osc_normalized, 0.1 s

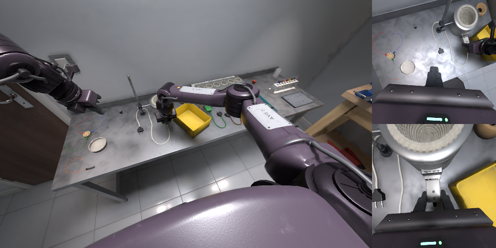R 643 -75 856, 36 0 -93, 0 -100 0, 34. L 591 188 1082, 28 -20 -94, -40 -92 7, 0. Camera 137 -23 1452, 58 -21 -79, -33 -94 0

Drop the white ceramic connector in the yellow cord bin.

[-0.052, -0.004, 0.035, 0.000, 0.002, 0.008, 1.00, -0.019, -0.002, 0.007, 0.000, 0.000, 0.000, 1.00]
